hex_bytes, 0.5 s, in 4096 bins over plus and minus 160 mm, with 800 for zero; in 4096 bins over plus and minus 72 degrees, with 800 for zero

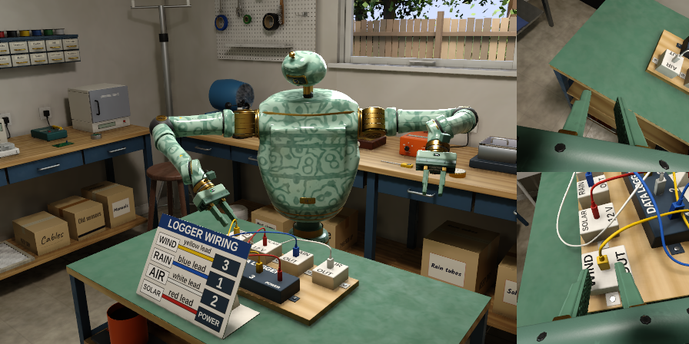R -111 619 1460, 59 64 -49, -64 1 -77, 32. L 491 497 1351, -26 71 -65, -93 -1 37, 32. Base. Camera 1603, -1 30 95, 100 3 0

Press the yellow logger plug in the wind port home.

9DE7F42B3800800800B5A800800800800800800B5B800800800
